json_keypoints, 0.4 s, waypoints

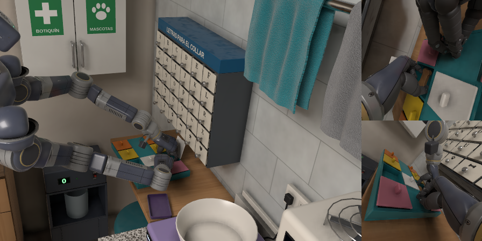R 604 54 39, 27 48 -83, 28 79 55, 0, tips 14 49 121, 22 51 126, 4 50 125, -12 47 122, -27 49 109. L 678 149 20, 16 23 -96, -84 54 -1, 26, tips 14 -18 125, 15 -74 126, 6 -43 74, -10 -40 66, -22 -39 59. Camera 123 -1153 965, 37 80 -47, 92 -39 7
{"right": {"points": [571.2, -3.9, 138.5, 601.2, 46.1, 33.2, 606.9, 61.9, 44.2], "thumb": [13.7, 48.7, 121.5], "index": [22.4, 51.4, 126.0], "middle": [3.9, 50.4, 125.4], "ring": [-12.3, 47.3, 121.8], "little": [-27.5, 48.9, 109.4]}, "left": {"points": [658.3, 121.1, 135.5, 658.6, 161.4, 20.1, 697.1, 136.4, 20.6], "thumb": [13.9, -17.9, 124.8], "index": [15.2, -74.0, 125.7], "middle": [6.2, -43.5, 73.8], "ring": [-10.1, -40.2, 65.8], "little": [-21.6, -39.1, 59.1]}}

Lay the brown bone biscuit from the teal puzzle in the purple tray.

{"right": {"points": [571.4, -2.8, 130.3, 600.3, 46.1, 24.1, 606.0, 62.0, 34.9], "thumb": [15.4, 47.8, 122.2], "index": [20.2, 43.2, 123.6], "middle": [4.3, 47.7, 124.7], "little": [-27.4, 48.8, 109.4]}, "left": {"points": [659.3, 121.6, 133.9, 668.0, 156.2, 18.6, 689.7, 142.1, 18.9], "thumb": [14.8, -26.4, 124.0], "index": [15.2, -65.9, 125.3], "middle": [6.1, -43.5, 73.8], "ring": [-10.1, -40.3, 65.6], "little": [-20.8, -39.5, 59.4]}}
